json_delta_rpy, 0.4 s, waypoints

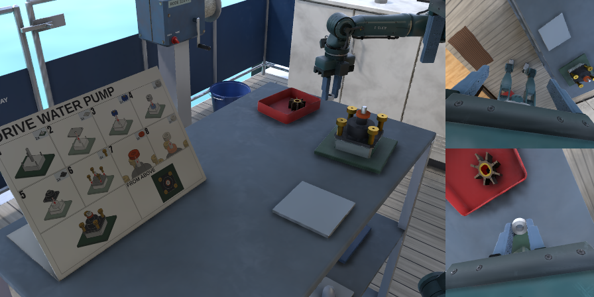R 428 -506 949, 1 0 -100, -93 -36 0, 26. L 472 89 1268, 0 0 -100, 0 -100 0, 110. Base. Camera 860 672 1510, -8 -85 -53, -100 9 1

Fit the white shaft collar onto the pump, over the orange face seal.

{"right": {"position": {"x": -14.9, "y": 76.2, "z": 79.6}, "rotation": {"roll": 0.1, "pitch": 0.3, "yaw": 0.0}, "grip": 0.00}, "left": {"position": {"x": 0.1, "y": 0.0, "z": -0.1}}, "base": {"forward": 0.0, "left": 0.1, "turn_left": 0.0}}
